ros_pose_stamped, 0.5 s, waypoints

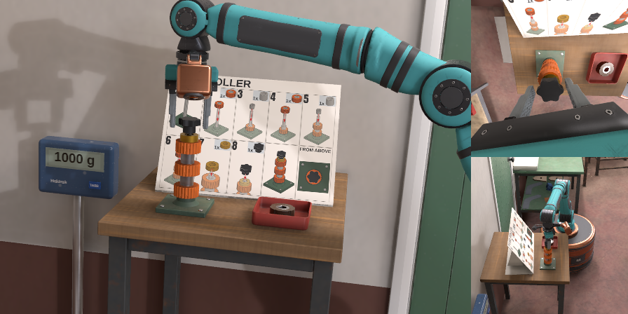R 906 184 196, 0 0 -100, -80 -60 0, 60. Base. Camera -6 1515 528, 49 -83 -24, -85 -52 6
pose: {position: {x: 0.9059, y: 0.1836, z: 0.1956}, orientation: {x: 0.895, y: -0.447, z: 0.002, w: 0.000}}
gripper: {position: 0.0598}
base: {forward: 0.0000, left: 0.0000, turn_left: 0.000}

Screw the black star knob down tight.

pose: {position: {x: 0.9062, y: 0.1838, z: 0.1962}, orientation: {x: 0.962, y: -0.272, z: -0.002, w: -0.002}}
base: {forward: 0.0000, left: -0.0001, turn_left: 0.000}
